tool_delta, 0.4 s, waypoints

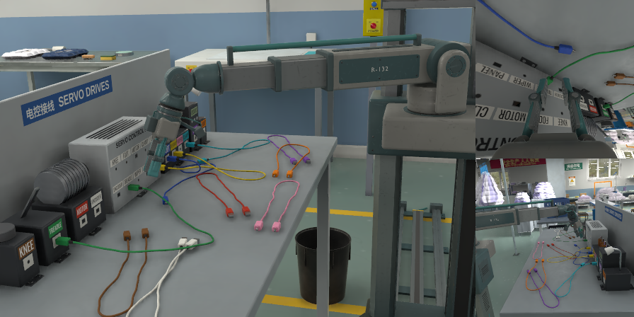R -231 449 1390, -34 93 -15, 40 0 -92, 26. Base. Camera 537, -1 30 96, 100 4 0

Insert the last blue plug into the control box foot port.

R519498499476500441500
